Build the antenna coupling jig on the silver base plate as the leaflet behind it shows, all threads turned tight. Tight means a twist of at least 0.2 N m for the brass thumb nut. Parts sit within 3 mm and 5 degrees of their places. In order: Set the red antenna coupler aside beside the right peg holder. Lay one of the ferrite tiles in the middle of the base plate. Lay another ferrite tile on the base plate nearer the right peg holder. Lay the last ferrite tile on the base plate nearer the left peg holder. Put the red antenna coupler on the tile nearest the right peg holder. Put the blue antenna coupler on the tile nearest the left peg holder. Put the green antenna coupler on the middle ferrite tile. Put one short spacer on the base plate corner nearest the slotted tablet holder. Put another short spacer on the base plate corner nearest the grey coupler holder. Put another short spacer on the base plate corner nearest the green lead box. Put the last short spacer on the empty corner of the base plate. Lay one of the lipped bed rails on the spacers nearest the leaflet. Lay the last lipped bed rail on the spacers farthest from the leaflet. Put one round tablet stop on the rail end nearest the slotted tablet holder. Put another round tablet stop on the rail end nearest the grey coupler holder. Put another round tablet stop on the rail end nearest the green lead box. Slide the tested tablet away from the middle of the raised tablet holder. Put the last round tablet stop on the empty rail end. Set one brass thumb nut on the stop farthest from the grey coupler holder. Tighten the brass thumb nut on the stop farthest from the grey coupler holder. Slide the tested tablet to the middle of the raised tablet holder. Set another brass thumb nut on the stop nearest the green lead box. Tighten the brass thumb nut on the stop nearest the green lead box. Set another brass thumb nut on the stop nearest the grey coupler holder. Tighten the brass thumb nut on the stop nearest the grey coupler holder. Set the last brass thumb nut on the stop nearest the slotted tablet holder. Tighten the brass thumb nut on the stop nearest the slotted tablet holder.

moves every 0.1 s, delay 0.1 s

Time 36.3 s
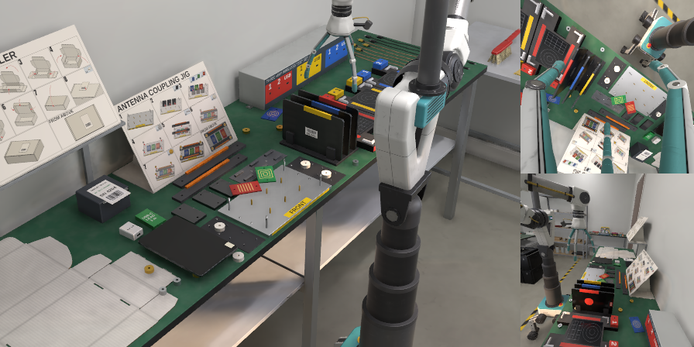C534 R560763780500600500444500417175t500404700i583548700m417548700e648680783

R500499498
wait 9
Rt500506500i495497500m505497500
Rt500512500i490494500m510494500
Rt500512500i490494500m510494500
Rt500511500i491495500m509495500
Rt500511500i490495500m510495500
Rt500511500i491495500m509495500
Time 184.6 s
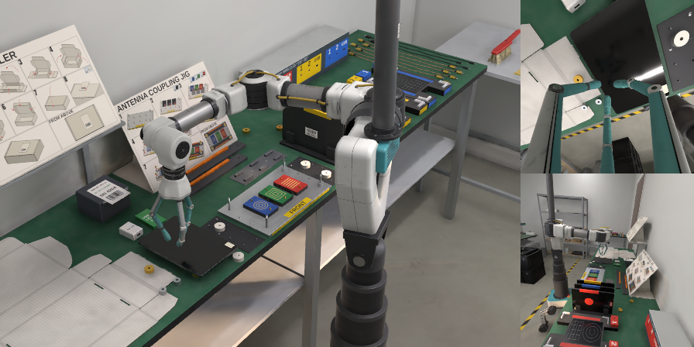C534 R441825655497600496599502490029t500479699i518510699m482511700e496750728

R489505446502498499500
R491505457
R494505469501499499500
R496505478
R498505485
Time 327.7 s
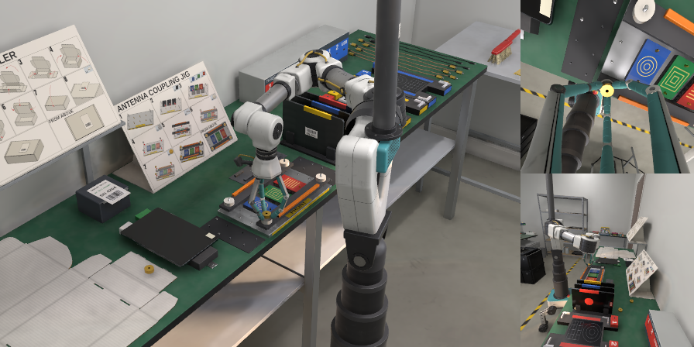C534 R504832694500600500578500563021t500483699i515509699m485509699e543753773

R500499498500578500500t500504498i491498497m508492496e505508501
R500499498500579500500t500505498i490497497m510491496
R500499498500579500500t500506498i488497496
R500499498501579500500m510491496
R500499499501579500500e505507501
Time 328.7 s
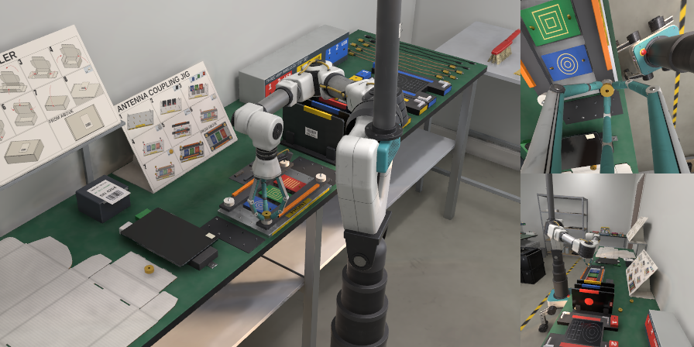C534 R504832694500600500504500400021t500483699i514509699m485508699e545761772

R499499499500477500500t500499500i501500500m499500500
R500499499500442500500t500499500i501501500m499501500
R500499499500427500500t500499500m498501500e501489503
R501499498500423500500m499501500
R501498499500422501500
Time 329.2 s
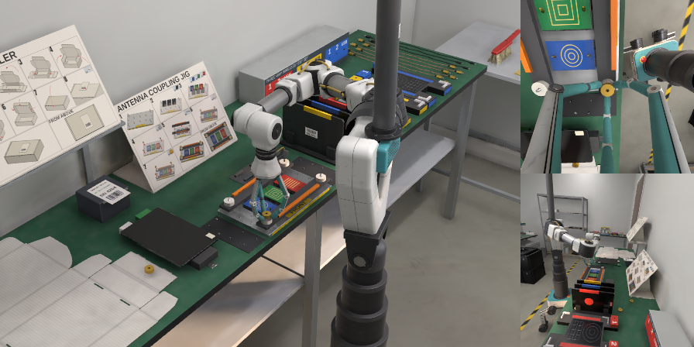C534 R504832694501600500553499415026t500480699i517511699m483509699e544759772

R501499499500421501500
R501499499500421501500e503489503
R501499499500421500500
R500499499501421500500
R500499498500421500500i501500500
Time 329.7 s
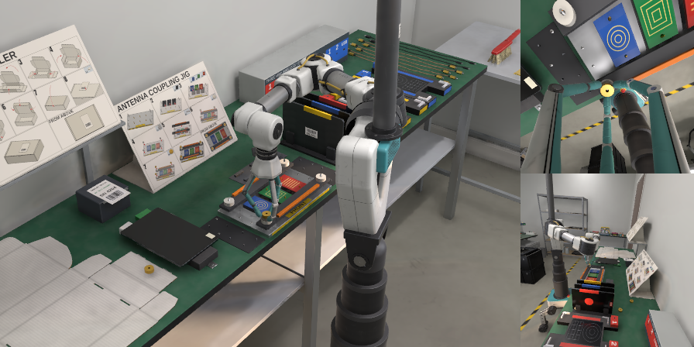C534 R504832694500600500599500510026t500480699i516510699m483509699e543755773

R500499498500422500500m499501500e501490502
R501499499500422500500
R501499499500422500500
R501499498500421500500t500499501i501501500
R500499499500421500500e502490502
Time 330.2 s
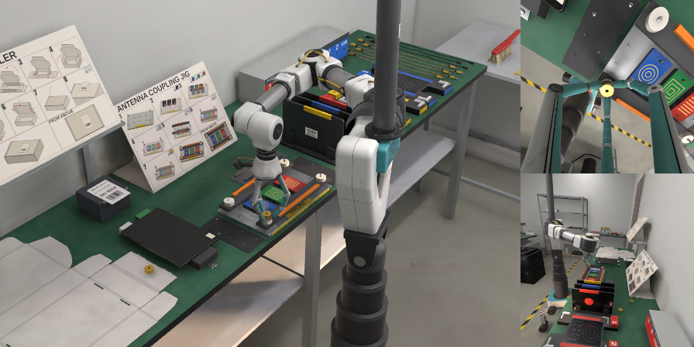C534 R504832694500600500536500593028t500480699i518510699m482510699e543752773

R500499499500421500500
R501499499500421500500t500499500
R500499498500422500500m499500500
R501499499500422500500e503492502
R500499499500422500500
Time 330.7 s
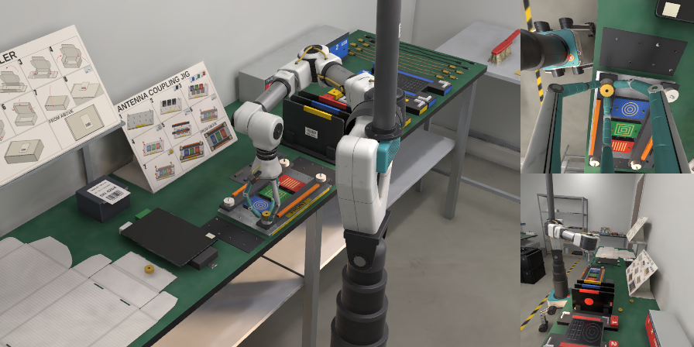C534 R504832694500600500432500574030t500478699i518511699m481510699e542749773

R500498499500421500500
R501499498500421500500
R501499498500421500500t500503500i498499500m503499500e502493501
R501499499500421500500t500505500i497498500m504498500
R500499499500427500500m504498500
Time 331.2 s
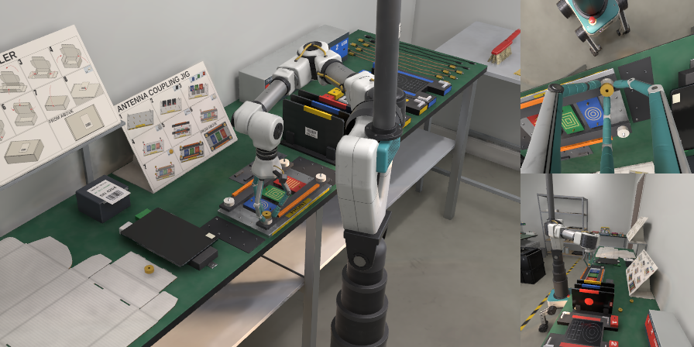C534 R504832694500600500404500472025t500481699i517510699m483509699e542746773

R500499499500448500500t500501500i499499500m502499500
Rt500505498i494496498m506497498
Rt500509497i489493496m511494496
Rt500508497i491494497m509496497
Rt500506498i494496498m506497498
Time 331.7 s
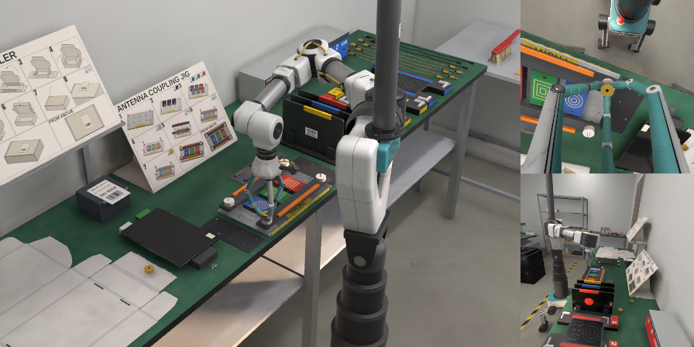C534 R504832694500600499426500433021t500482699i515509699m485508699e542745773

hold
R500499498500515500500e502497501
R500499498500539500500i493495498m507497498
R500499499500561500500t500507498i492495497m508496497
R501499499500573500500t500509498i490496497m508495497
R501499499500576500500t500509497i489496496m508494496
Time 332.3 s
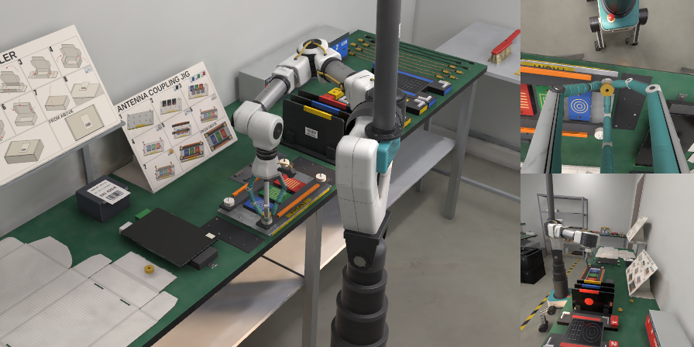C534 R504832694500600499405500470021t500482699i516507699m486509699e542746773

R501499499500578500500m508494497e506507502
R500499499500578499500m508493497
R500498499500578500500
R500499499500578500500
R501499499501578500500e504505502
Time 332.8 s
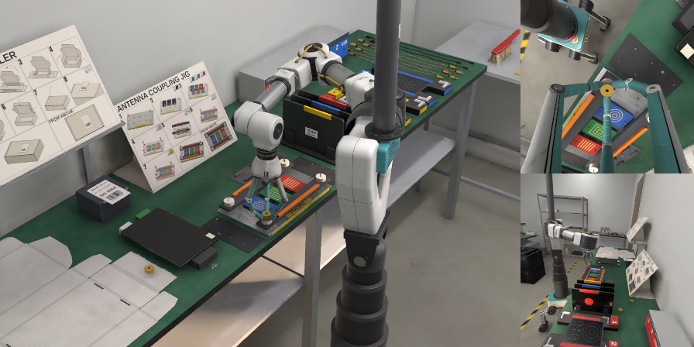C534 R504832694500600499429500571021t500483699i515507698m486508699e543749773

R501499499500579500500
R501499499500579500500i489497497
R501499499500579500500
R500498499500578500500
R500499499500578500500e504507500
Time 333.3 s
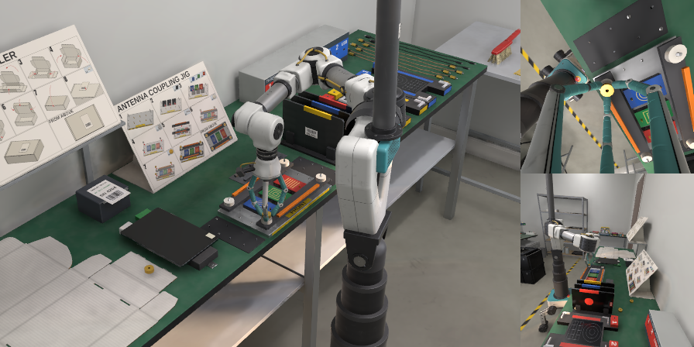C534 R504832694500600500532500595021t500483699i515508699m485508699e543752773

R500498499500578500500
R501499499500578500500
R501499499500578500500t500505499i494498498m506495498
R501499499500578500500e504507500
R501499498501579500500
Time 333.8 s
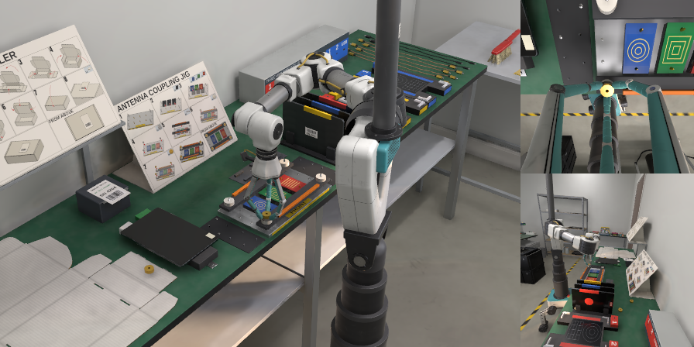C534 R504832694500600500599500515021t500483699i515508699m485508699e544756773

R500499498500579500500
R500499498500579500500
R500499499500578500500e506508501
R500499499500578500500
R500499499500578500500
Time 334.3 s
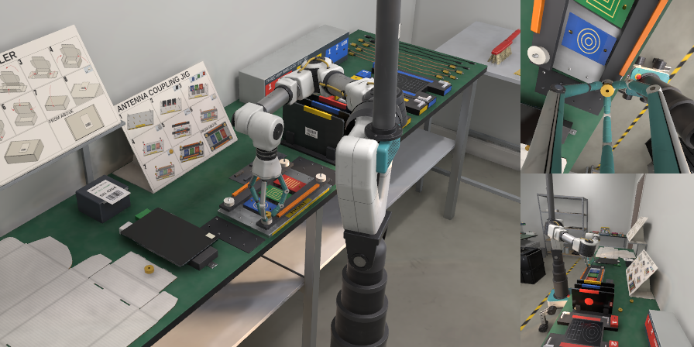C534 R504832694500600500566500425021t500483699i515509699m485509699e545759773

R501499499500578500500t500504499
R501499499500548500500t500502499i496499499m502497499
R500499498500500500500t500499500i500500501m499500500e502497501
R500498499500456500500i501501500e501490502
R500498499500432500500t500499500i502501500m499501500
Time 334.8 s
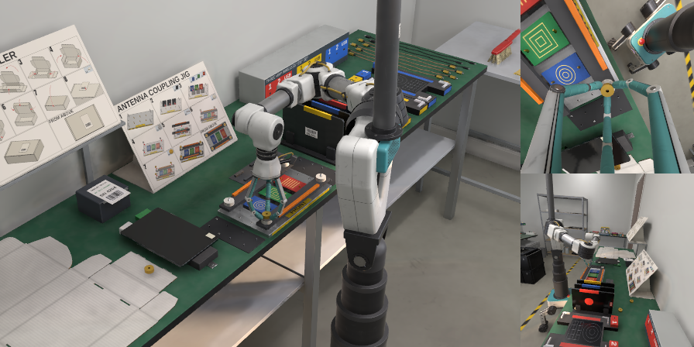C534 R504832694500600500492500400023t500482699i516509699m484509699e545762772

R501499498500424500500t500499500m499501500
R501499498500422500500
R501499498501422500500t500499500e499489502
R500499498500422500500t500499500m499501500
R500499499500422500500t500499500
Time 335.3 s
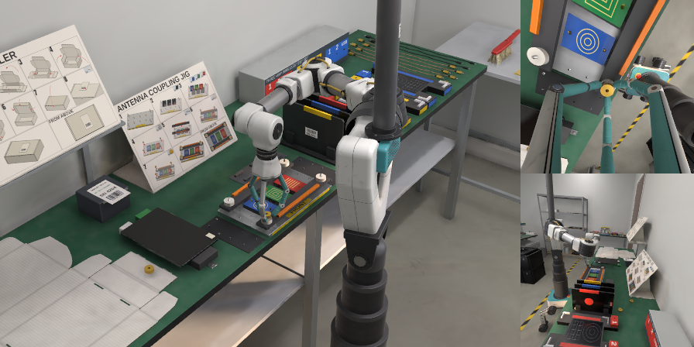C534 R504832694500600500580500440027t500480699i517510699m483510699e544758773

R501499499500421500500
R501499499500421500500t500499500i501500500e502490503
R501499499500421500500m499500500
R500499498500421500500i501501500
R500499499500422500500e502490502
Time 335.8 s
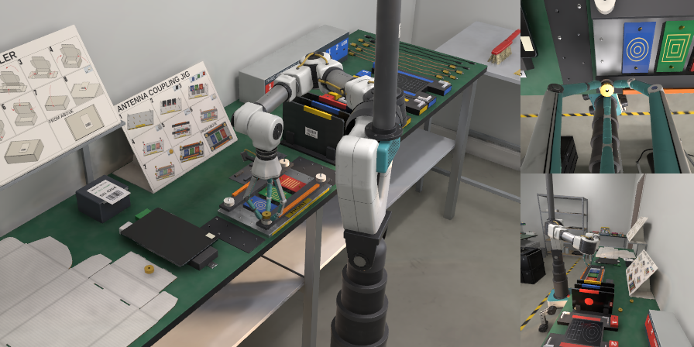C534 R504832694500600500589500545029t500479699i518510699m482511699e543754773

R501499499500422500500
R501499499500422500500
R501499498500421500500
R501499499500421500500e503491503
R500499499500421500500
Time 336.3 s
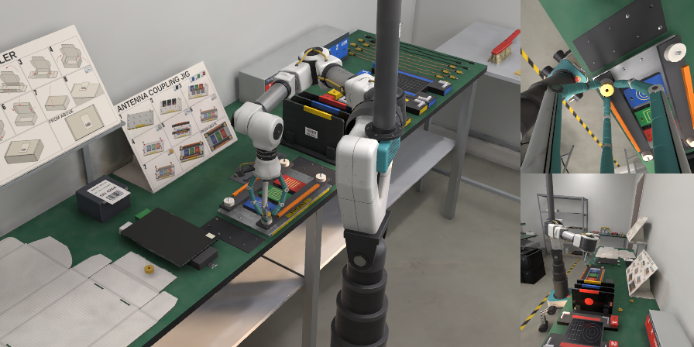C534 R504832694500600500489500599030t500479699i519511699m481511699e542750773

R500499499500421500500
R500499499500421500500
R500499499500421500500e503491502
R500499499500422500500
R501499498500422500500t500499500
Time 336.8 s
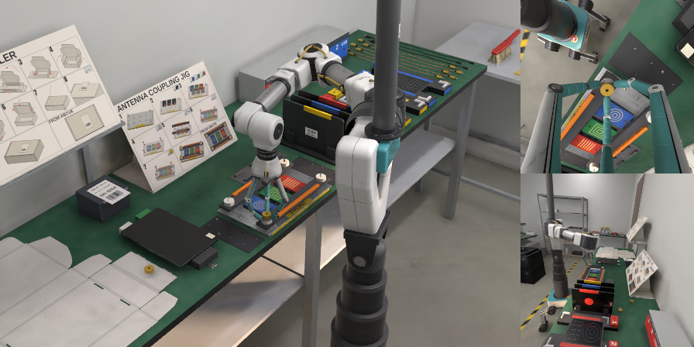C534 R504832694500600500410500544030t500479699i519511699m481511699e542748773

R500499498500422500500t500504500i497498500m504498500
R501499498500421500500e501491501
R500499499500436500500i497498500m504498500
R500499499500460500500m502499499
R500499499t500505499i493496498m507496498
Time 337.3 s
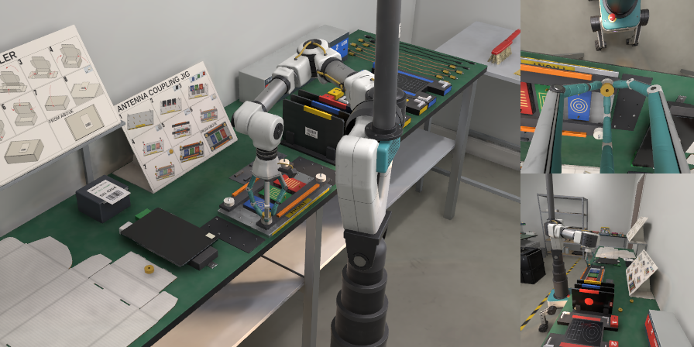C534 R504832694500600499419499442024t500482699i516510699m484509700e541744773

Rt500508497i491494496m510495496
Ri491494497
Rt500508498i491494497m510495497
R500498499500505500500
R501498499500525500500t500506499i493495498m508497498
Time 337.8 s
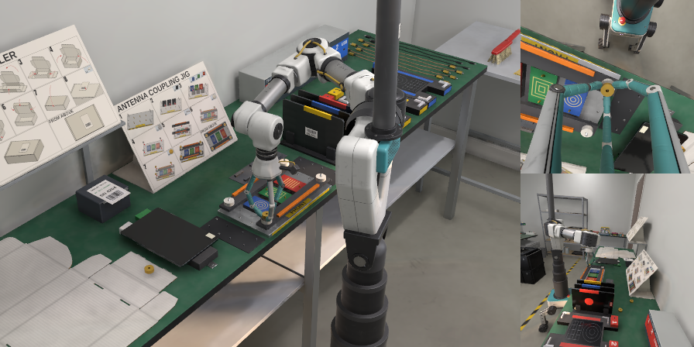C534 R504832694500600499428500430021t500483699i515509699m485508699e541744773

R501499499500547500500
R501499498500564500500m507496498
R500499498500570500500t500506498i490497497m506494497
R500499498500572500500e504505501
R500499498500573500500
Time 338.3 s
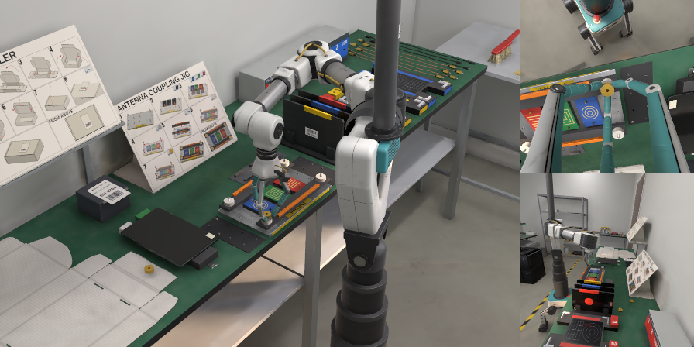C534 R504832694500600499400500504021t500483699i516508699m486509699e542747773

R500499499500573500500t500507498m508494497
R500499499500573500500
R500499499500573500500i490497497m508493497e505506502
R500499499500573500500t500508498
R500498499500573500500
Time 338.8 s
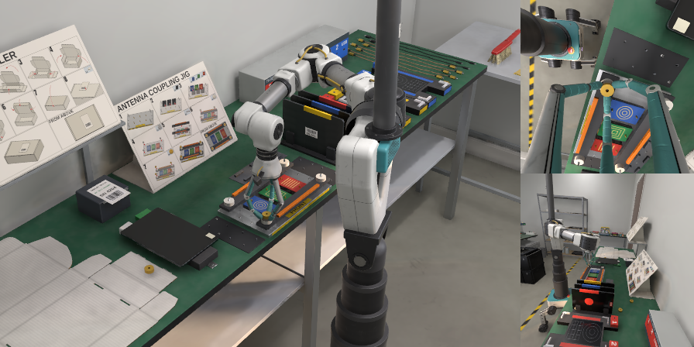C534 R504832694500600500452500587021t500483699i515508699m485508699e542749773

R501499499500573500500m509493497
R501499499500573500500m510493497e505507501
R501499499500573500500i490496497
R501499499500573500500t500509497
R501499499500573500500i489496497m511493496
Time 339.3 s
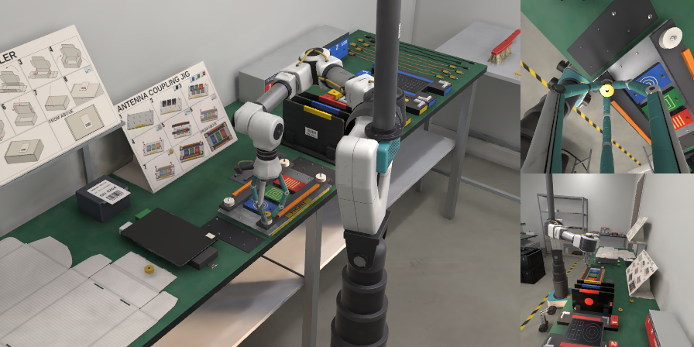C534 R504832694500600500541500591021t500483699i515508699m485508699e543752773

R500499499500573499500e503507499
R500499499500573499500i489496496m511492496
R500499499501573500500
R501499499501573500500
R501499498501573500500e504507501
